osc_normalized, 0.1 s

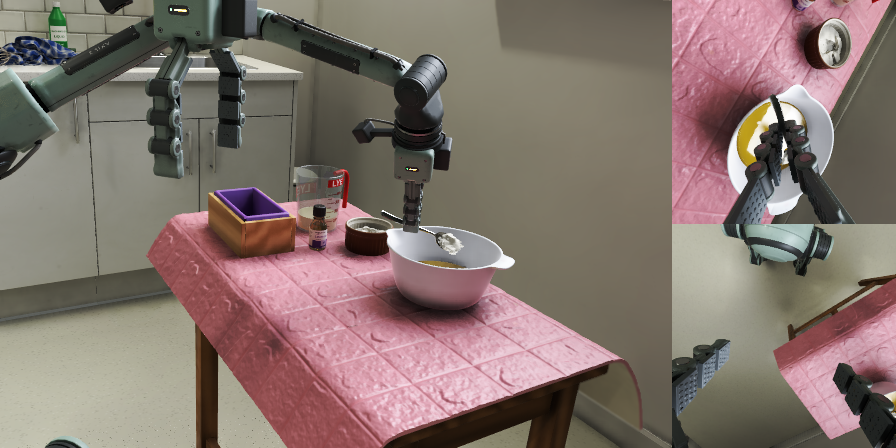R 474 85 288, 0 0 -100, 0 100 0, 116. L 637 473 130, -1 45 -89, -3 89 45, 6. Camera 736 -458 444, -21 92 -34, 97 25 7

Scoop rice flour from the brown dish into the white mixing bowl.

[0.000, 0.000, 0.000, 0.000, 0.000, 0.000, -1.00, 0.008, 0.000, 0.003, 0.083, 0.057, -0.048, 1.00]
